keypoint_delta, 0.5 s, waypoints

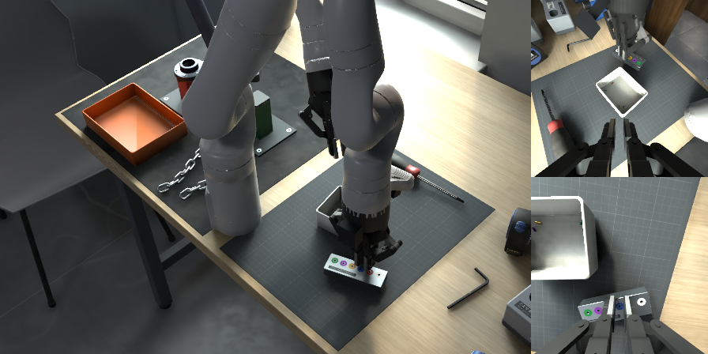R 93 936 733, 0 100 0, 78 0 -63, 11. L 66 865 939, 11 82 -56, -98 0 -19, 11. Camera 981, -6 71 71, 100 8 0

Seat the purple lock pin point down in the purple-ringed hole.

R469488487527499518523497513 L500500498500502502500502502
